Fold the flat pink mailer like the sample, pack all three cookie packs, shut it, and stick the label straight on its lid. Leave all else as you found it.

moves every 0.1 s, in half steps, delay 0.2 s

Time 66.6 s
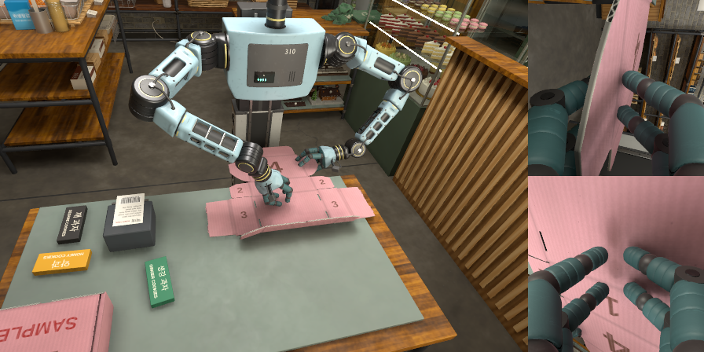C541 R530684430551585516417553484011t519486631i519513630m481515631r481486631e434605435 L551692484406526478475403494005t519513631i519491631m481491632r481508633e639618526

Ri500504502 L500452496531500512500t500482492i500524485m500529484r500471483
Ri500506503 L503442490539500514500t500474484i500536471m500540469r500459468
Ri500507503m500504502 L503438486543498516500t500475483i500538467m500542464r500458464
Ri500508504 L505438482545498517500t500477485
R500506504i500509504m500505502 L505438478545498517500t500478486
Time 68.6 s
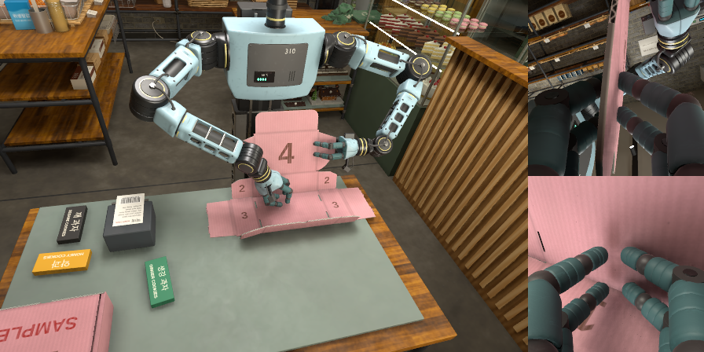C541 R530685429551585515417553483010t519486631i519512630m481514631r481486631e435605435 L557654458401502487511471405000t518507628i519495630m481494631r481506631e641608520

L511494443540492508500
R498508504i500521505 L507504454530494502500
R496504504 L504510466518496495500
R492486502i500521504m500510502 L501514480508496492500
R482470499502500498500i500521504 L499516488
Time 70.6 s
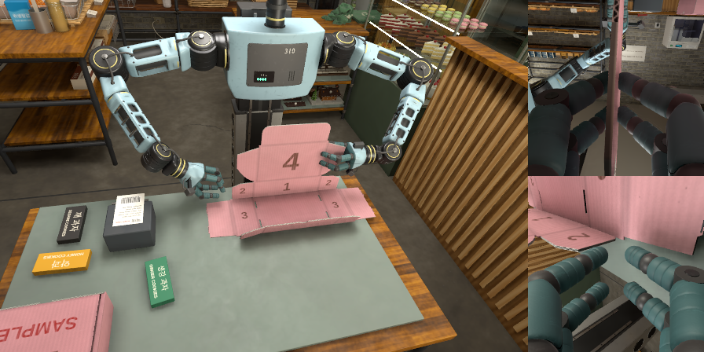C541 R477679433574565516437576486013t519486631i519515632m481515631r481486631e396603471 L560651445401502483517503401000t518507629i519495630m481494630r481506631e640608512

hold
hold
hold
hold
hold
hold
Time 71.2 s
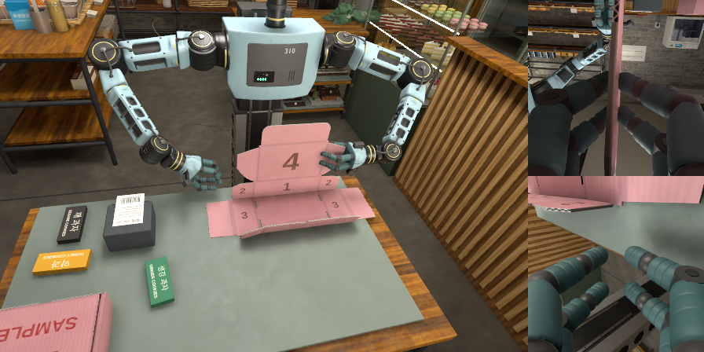C541 R475679439575564517437577486013t519486631i519515632m481515631r481486631e394600478 L560651445401502483517503401000t518507629i519495630m481494630r481506631e640608512

R498504494
hold
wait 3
R520500503
R544500504
R570500496
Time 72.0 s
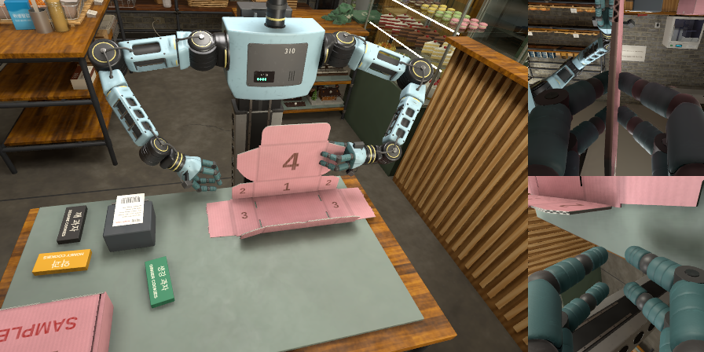C541 R475679439575564517437577486013t519486631i519515632m481515631r481486631e394601477 L560651445401502483517503401000t518507629i519495630m481494630r481506631e640608512

R583502477
R581502444e538526424
R573500418e549522415
R571500414
R578500426
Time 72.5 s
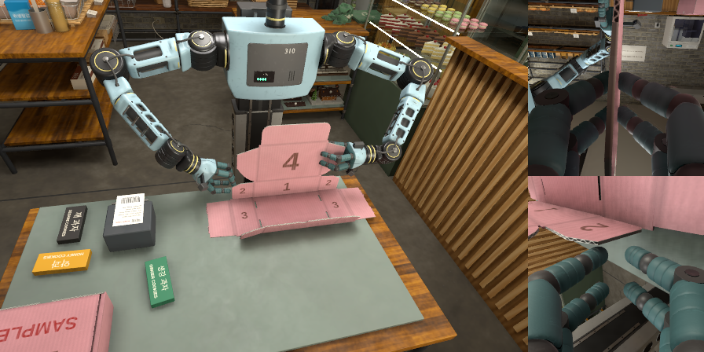C541 R488680436575564518437577486013t519486631i519515632m481515631r481486631e398605468 L560651445401502483517503401000t518507629i519495630m481494630r481506631e640608512

R591500455498500500500t500499501
R597500479
R598500503
R589500515
R557500515r500495502
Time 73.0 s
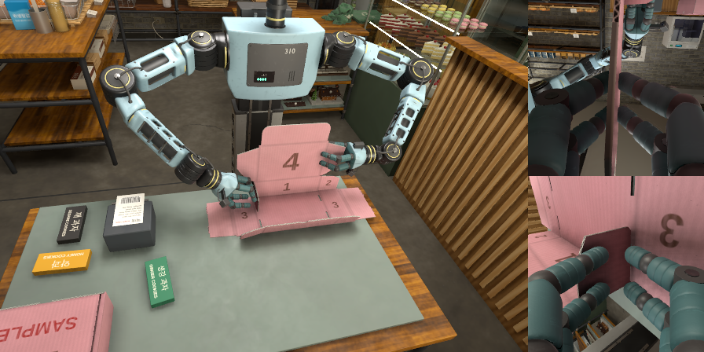C541 R506680423574564518437577486013t518486631i519515632m481515631r481489630e410609452 L560651445401502483517503401000t518507629i519495630m481494630r481506631e640608512

R516500507r500495502
R459498490
R413496473r500496501
R390490458
R393480446500500496500r500499500
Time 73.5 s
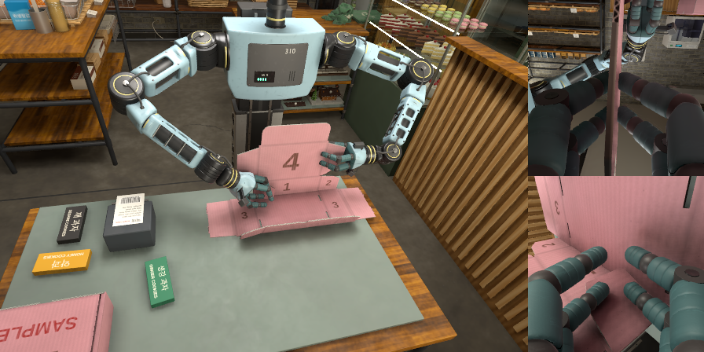C541 R516679424574564517437576485014t518485632i519515632m481515631r481485631e415610448 L560651445401502483517503401000t518507629i519495630m481494631r481506631e640608512

R417466435r500501499
R444458433502500494500r500502499
R467462442
R482472459502500496500
R491484477r500501500
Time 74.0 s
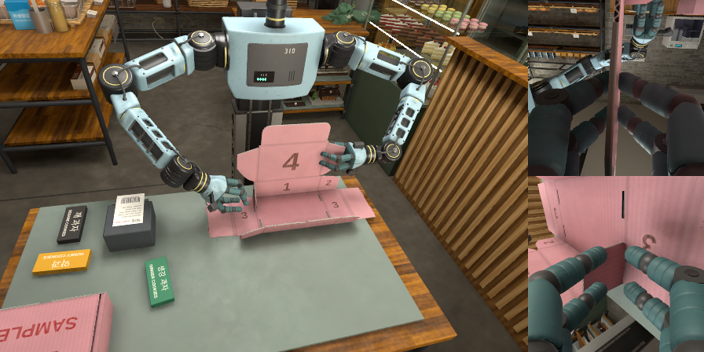C541 R496674413576563517439578485014t518485632i519515632m481515631r481484631e408608454 L560651445401502483517502401000t518507629i519495630m481494631r481506631e640608512

R497492490
R498498496
hold
hold
R503500476506500502500t500489499i500511499m500511500r500489500e519498479
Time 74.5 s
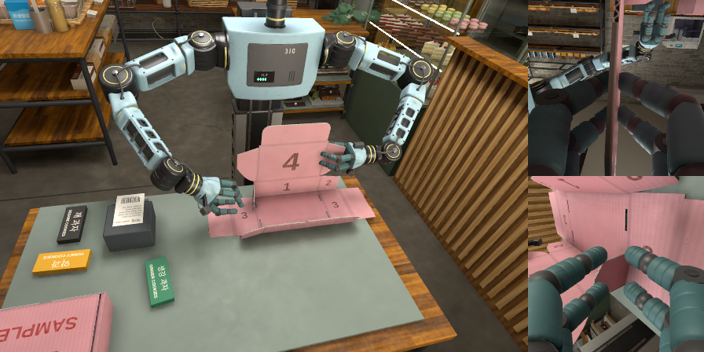C541 R494670408577562518440579486014t518485632i519515632m481515631r481485631e408608454 L560651445401502483517503401000t518507629i519495630m481494630r481506631e640608512

R509500448512500503500t500477499i500523499m500523500r500477500e540502460
R519504413t500467500i500533500m500533500r500466500e570508438
R528510389502500500500t500467500i500534500m500535500r500465500e588520433
R542520390488500497500
R555526407478500495500m500514499
R565522452
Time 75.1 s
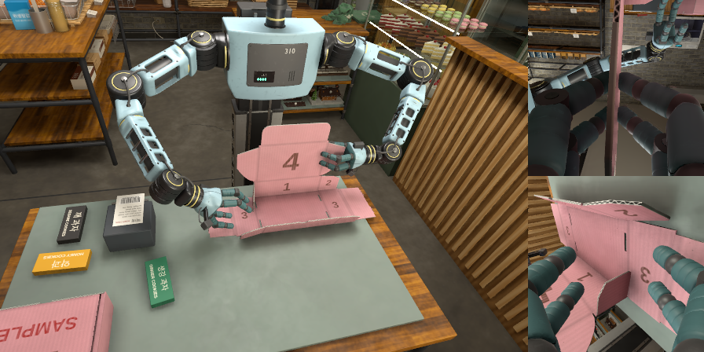C541 R497671396576561521439579490075t518453632i519544632m481544632r481456632e418609445 L560651445401502483517502401000t518507629i519495630m481494630r481506631e640608512

R562516495492502500500
R542506536506502502500
R518500563516502505500
R508492575522502505500
R510486577524500505500m500498501
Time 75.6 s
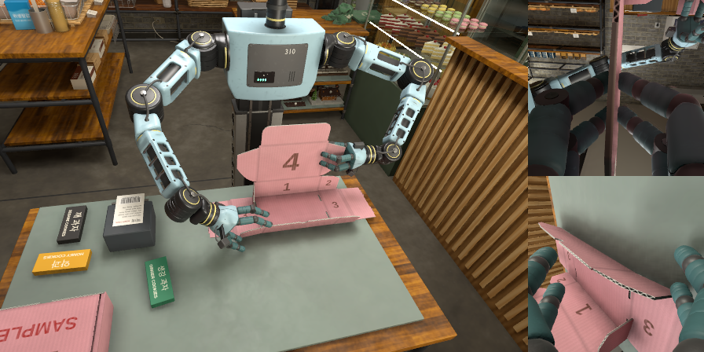C541 R509674387577561517441579484099t518443631i519557631m481560631r481442631e429613439 L560651445401502483517503401000t518507629i519495630m481494630r481506631e640608512

R526482570520500503500
R543482562518500503500
R559486551m500498500e513490491
R572490542508500500500e529494482
R577500528e539498478
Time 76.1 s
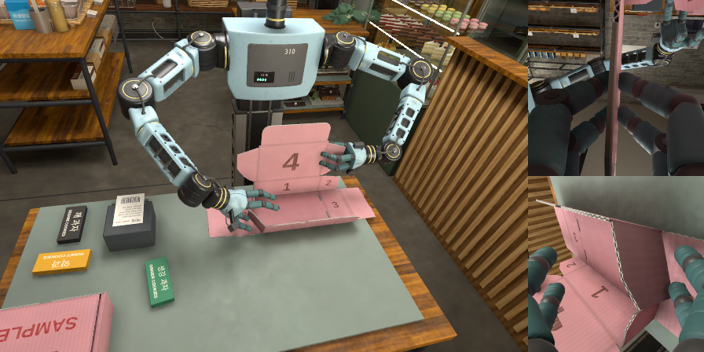C541 R513672402575561525438578496099t518443631i519557631m481559631r481442631e424610441 L560651445401502483517503401000t518507629i519495630m481494631r481506631e640608512

R575506518
R564510508m500501500
R546510501m500501500
R504502502
R462492502i500497501
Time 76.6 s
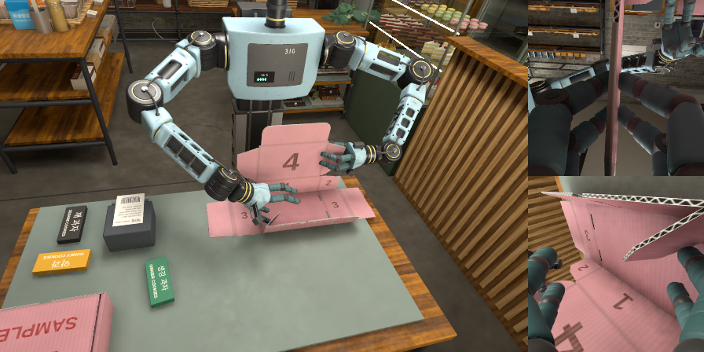C541 R529671408575561527437578498101t518443631i519560631m481557631r481442631e431610437 L560651445401502483517503401000t518507629i519495630m481494631r481506631e640608512

R416484499
R386478492i500498500
R371476483500498500500
R373476477i500501500
R397482478
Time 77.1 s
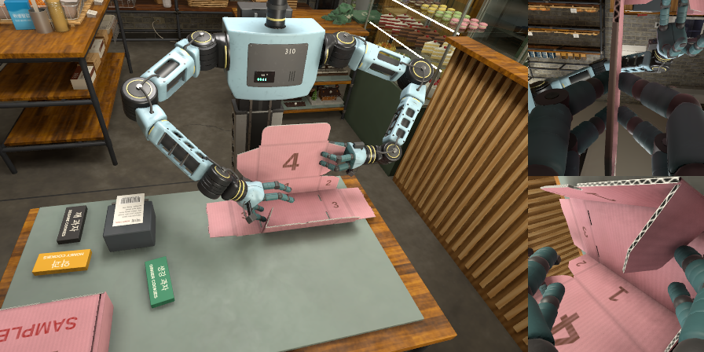C541 R520670408575561526437578498098t518443631i519557632m481558631r481442631e425609440 L560651445401502483517503401000t518507629i519495630m481494631r481506631e640608512

R427488484
R459494490
R480498495
R492500498
hold
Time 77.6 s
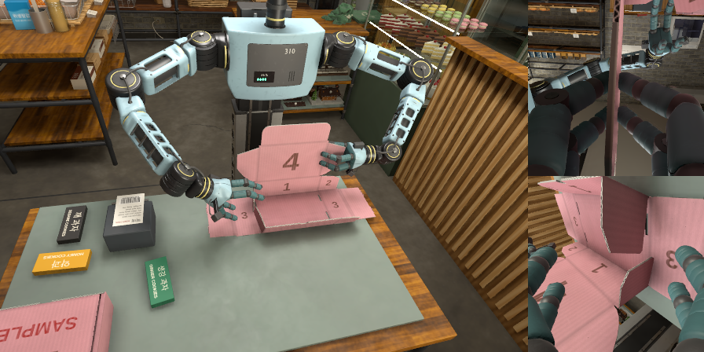C541 R501666405575561527437578498099t518443631i519558631m481558631r481442631e415607446 L560651445401502483517503401000t518507629i519495630m481494631r481506631e640608512

hold
hold
hold
hold
R498500502
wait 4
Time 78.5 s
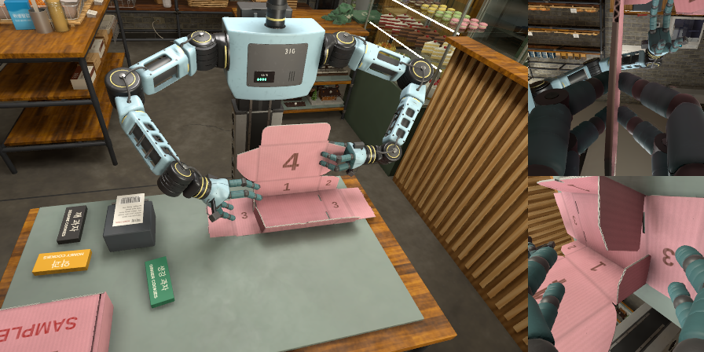C541 R500666405575561527437578498099t518443631i519558631m481558631r481442631e415607447 L560651445401502483517503401000t518507629i519495630m481494630r481506631e640608512

R482502495496500506500t500511500i500489500m500488500r500511500
R463502490491500512500e488482507 L496514502500498496500
R433502482483498519500t500511500i500490500m500488500r500511500e477474517
R409504477476498527500t500511500i500490500m500489500r500510500e471472522 L498512504498500498500
R393504472474496529500t500511500i500490500m500488500r500511500e466474530 L498510506498500498500
R390506470474498529500t500511500i500490500m500488500r500511500
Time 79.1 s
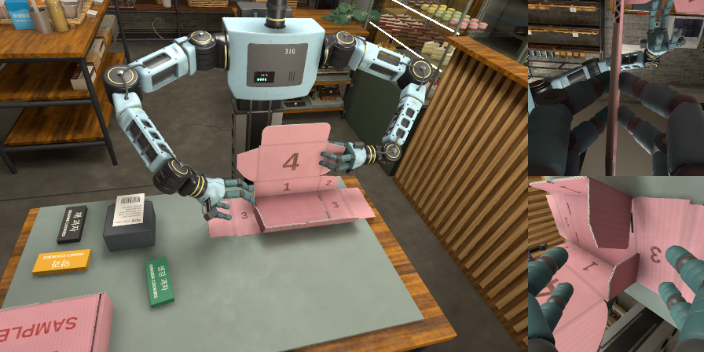C541 R495666403571566524433574494080t518453631i519549632m481548631r481452632e413605448 L560651445402501483517503402000t518507629i519495630m481494631r481506631e640608512

R392510470481498523500t500510500i500490500m500489500r500511500 L500508506498498500500
R400516470487498517500t500505500i500490500m500495500r500505500 L502504506498500502500
R423522476t500503500i500496500m500496500r500505500 L510500507498500508500
R449526483i500499499r500501499 L520496507495500512500
R474526493t500506498i500493498m500491498r500509498 L530490510495498518500
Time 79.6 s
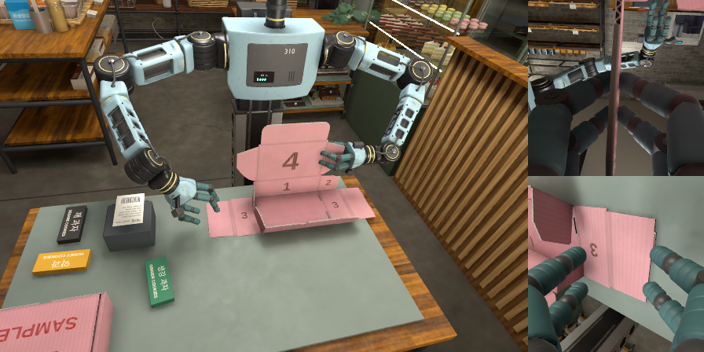C541 R472668397558581514421559482051t519468631i519535632m481533631r481466632e407601454 L560651446401499483517502402000t518507629i519495630m481494631r481506631e640609513

R490526499t500501500i500499500m500499500r500501500 L531486512493498522500
R500526504i500498500r500501500 L531488512495500524500
R502524502 L532490510495500524500i500535470
R502520502t500499500 L524494507495500518500
R502514502 L516496505497500512500
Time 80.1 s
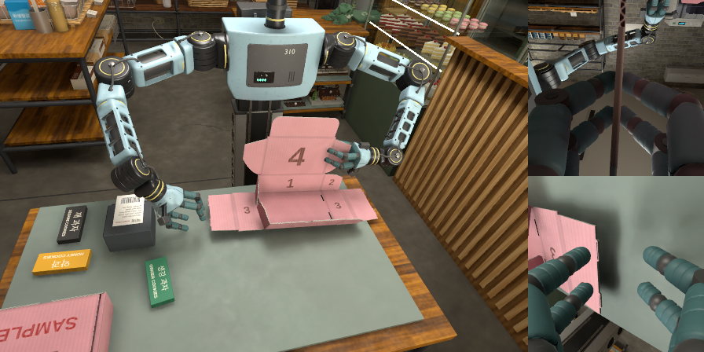C541 R465674394556582513420558481044t519470631i519531631m481529631r481470631e407603454 L565649447402487483517501402000t518508629i519496630m481494631r481506631e640610514

L508498504
L504498504500500504500
hold
hold
hold
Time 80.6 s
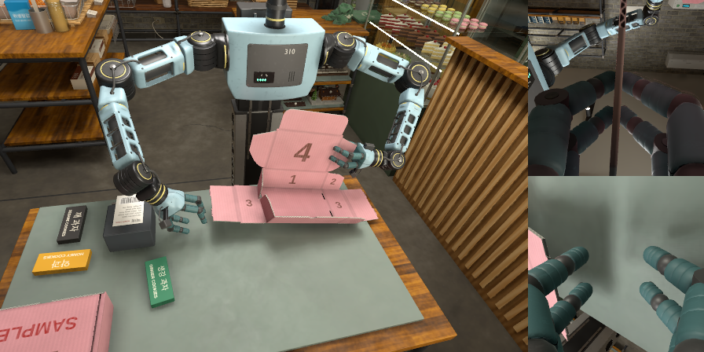C541 R465677394556582513420557481045t519470631i519531631m481530631r481469631e408603453 L569648448404478483517501401000t518508629i519496630m481494631r481506631e640612514

hold
hold
R502498504
hold
L502500502
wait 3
R508506502
